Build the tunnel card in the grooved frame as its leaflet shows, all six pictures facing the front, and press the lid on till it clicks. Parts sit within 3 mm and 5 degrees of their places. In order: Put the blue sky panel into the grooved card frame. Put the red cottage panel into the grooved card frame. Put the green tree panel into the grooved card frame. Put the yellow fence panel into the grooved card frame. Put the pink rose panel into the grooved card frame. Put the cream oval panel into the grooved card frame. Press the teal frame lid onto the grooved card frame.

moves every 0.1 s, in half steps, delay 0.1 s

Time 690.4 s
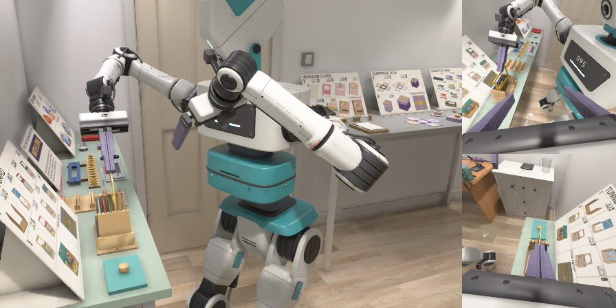C518 R422596505524571434406500465001e406536624 L483566490468565569579478557128e565566438

hold
hold
R500514500
R499530502
R500546500
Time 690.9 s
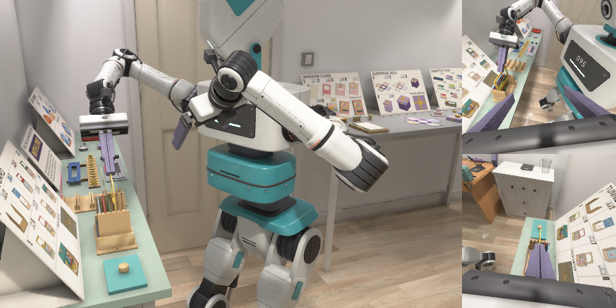C518 R422600505524571434406500465001e405537624 L483566490468565569579478557128e565566438

R500558500
R500558500
R499550502
R499538502
R500526500500500500513
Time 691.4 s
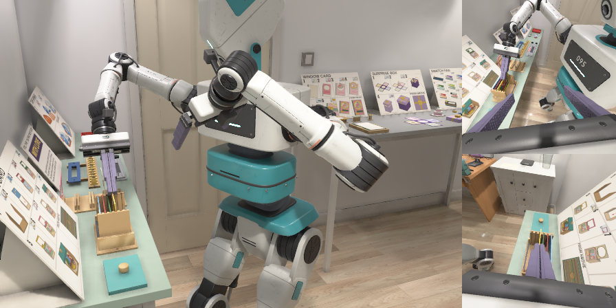C518 R422614506525571434406500465001e403540621 L483566490468565569579478557128e565566438

R500514500
hold
hold
hold
hold
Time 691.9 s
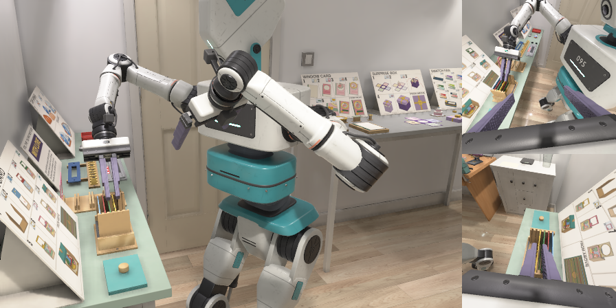C518 R422615506525571434406500465014e403540620 L483566490468565569579478557128e565566438

hold
hold
R493486509500500500507
R483474522500500500512
R462470541
R441476556502500501500
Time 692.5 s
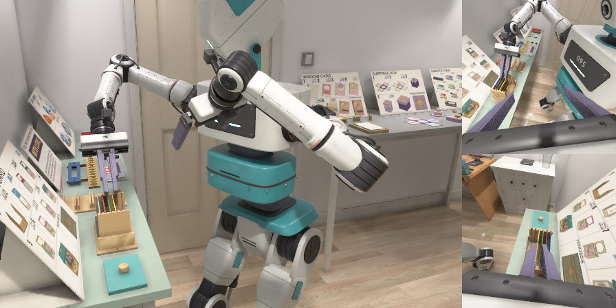C518 R418611511524571434406500465026e404543628 L483566490468565569579478557128e565566438

R427486563
R420494565504500501500
R419498567
R419500567
R418500564504500501500
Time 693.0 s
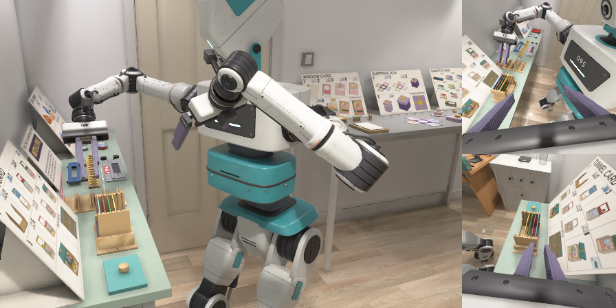C518 R396608529524572435406500465026e409557642 L483566490468565569579478557128e565566438

R418500564
R418498564504500501500
R417500566
R420498565503500503500
R425498560e494496492
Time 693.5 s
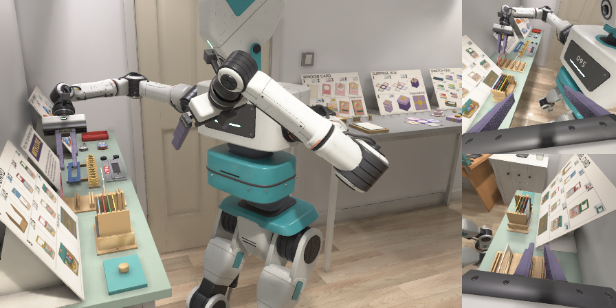C518 R374608547524573436406500465026e410560644 L483566490468565569579478557128e565566438

R442500546e491490487
R458502532504500501500e493486488
R477498514e496494493
R495500505e499498498
hold
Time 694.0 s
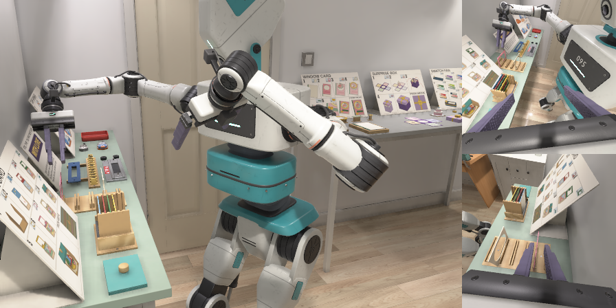C518 R365608555523575438406500465026e409558642 L483566490468565569579478557128e565566438

hold
R501510496
R502522492
R504536487
R504542485500500500494
